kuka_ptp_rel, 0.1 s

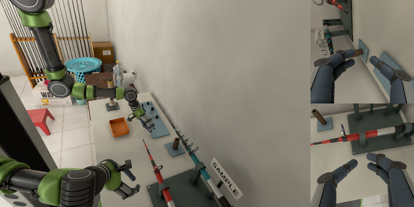R joints 12 -13 116 51 -91 52, 483 -181 176, 61 16 -78, 29 -96 3, 19, tips 0 -18 145, 12 18 147, -12 18 147. L joints 11 -6 90 16 -66 -66, 544 177 80, 64 -62 -46, -18 45 -87, 31, tips 0 24 145, 12 -24 147, -12 -23 147. Torso joints 707. Base. Camera 512 -446 747, 5 79 -61, 100 0 9

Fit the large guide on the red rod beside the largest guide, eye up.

R: GRIP(18.4)
L: PTP_REL {A1 1.36, A2 0.84, A3 -0.02, A4 -2.95, A5 -0.65, A6 -2.16}
L: GRIP(30.6)
